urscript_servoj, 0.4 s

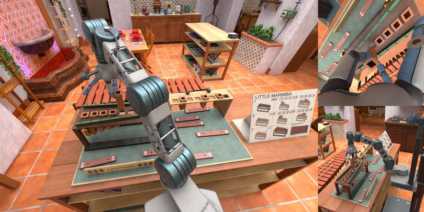R joints -24 -10 23 50 0 108 34, 541 290 344, 0 0 -100, 100 0 0, 33, tips 0 -12 158, 126 0 136, 0 40 158, -126 0 136. Torso joints 585. Base. Head -8 43. Camera 22 153 723, 73 -10 -68, -14 -99 0
servoj([-0.4220, -0.1706, 0.3966, 0.8658, -0.0081, 1.8788, 0.5963])
rq_move(202)
set_thumb([0.000, -0.012, 0.158])
set_index([0.126, 0.000, 0.136])
set_middle([0.000, 0.040, 0.158])
set_ring([-0.126, 0.000, 0.136])
set_torso([0.585])
set_base([0.000, 0.000, 0.0000])
set_head([-0.1383, 0.7488])

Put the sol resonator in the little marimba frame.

servoj([-0.4257, -0.1816, 0.3945, 0.9050, 0.0008, 1.8384, 0.6016])
rq_move(226)
set_thumb([0.000, -0.006, 0.155])
set_middle([0.000, 0.028, 0.154])
set_base([0.000, 0.000, -0.0004])
